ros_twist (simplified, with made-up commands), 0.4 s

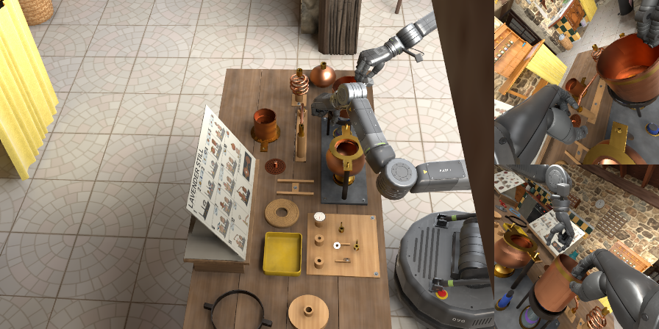R 513 -131 259, 40 34 -85, 65 55 52, 0, tips 15 38 123, 23 53 125, 8 53 126, -10 43 56, -22 42 51. L 604 46 228, 3 -2 -100, -83 56 -4, 24, tips 15 -19 125, 15 -74 126, 6 -43 74, -10 -40 66, -22 -39 59. Base. Camera 411 1479 1636, 21 -63 -75, -96 -26 -5

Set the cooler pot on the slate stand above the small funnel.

right_twist: {linear: {x: 0.001, y: -0.001, z: -0.014}, angular: {x: 0.00, y: 0.00, z: 0.00}}
right_gripper: {position: 0.000}
right_thumb: {thumb_x: 0.000, thumb_y: 0.000, thumb_z: 0.000}
right_index: {index_x: 0.000, index_y: 0.000, index_z: 0.000}
right_middle: {middle_x: 0.000, middle_y: 0.000, middle_z: 0.000}
right_ring: {ring_x: 0.000, ring_y: 0.000, ring_z: 0.000}
right_little: {little_x: 0.000, little_y: 0.000, little_z: 0.000}
left_twist: {linear: {x: 0.000, y: -0.001, z: 0.000}, angular: {x: 0.00, y: 0.00, z: 0.00}}
left_gripper: {position: 0.024}
left_thumb: {thumb_x: 0.000, thumb_y: 0.000, thumb_z: 0.000}
left_index: {index_x: 0.000, index_y: 0.000, index_z: 0.000}
left_middle: {middle_x: 0.000, middle_y: 0.000, middle_z: 0.000}
left_ring: {ring_x: 0.000, ring_y: 0.000, ring_z: 0.000}
left_little: {little_x: 0.000, little_y: 0.000, little_z: 0.000}
cmd_vel: {linear: {x: 0.000, y: 0.000}, angular: {z: 0.000}}
